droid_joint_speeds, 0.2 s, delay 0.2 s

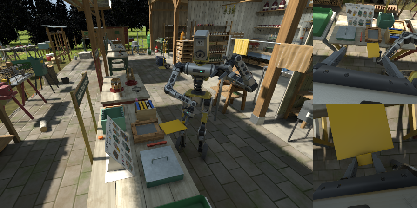R joints 57 8 -105 88 -143 90 135, 381 -35 35, 33 -30 -90, -68 -74 0, 43. L joints 64 56 -14 126 -83 93 5, 388 186 528, 51 -58 -64, -81 -57 -13, 110. Torso joints 474. Base. Camera 1653 270 901, -80 -39 -46, -43 90 -1

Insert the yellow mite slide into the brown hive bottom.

[0.02, 0.06, 0.05, -0.04, 0.04, -0.04, -0.03, 0.70, 0.00, 0.00, 0.00, 0.00, 0.00, 0.00, 0.00, 0.00, 0.000, 0.000, 0.000, 0.00]
